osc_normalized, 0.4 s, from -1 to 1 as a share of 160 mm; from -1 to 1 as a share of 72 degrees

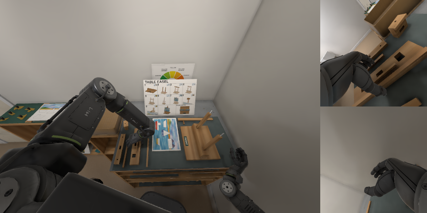R 469 -307 137, 93 29 21, 32 -94 -12, 36, tips 13 15 105, 18 64 105, 3 63 105, -11 64 102, -23 66 92. L 384 264 52, -5 -2 -100, 33 -95 0, 70, tips 13 2 104, 18 -80 105, 4 -81 105, -10 -81 102, -23 -82 89. Base. Head 17 46. Camera 130 22 722, 66 20 -72, 29 -96 0

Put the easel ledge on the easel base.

[0.000, 0.000, 0.000, 0.000, 0.000, 0.000, 0.11, 0.000, 0.000, 0.000, 0.000, 0.000, 0.000, 0.000, 0.000, 0.000, 0.000, 0.000, 0.000, 0.000, 0.000, 0.000, 0.004, -0.003, -0.119, 0.000, 0.000, 0.000, -0.74, 0.000, 0.000, 0.000, 0.000, 0.000, 0.000, 0.000, 0.000, 0.000, 0.000, 0.000, 0.000, 0.000, 0.000, 0.000, 0.000, 0.000, 0.000, 0.000, 0.000]
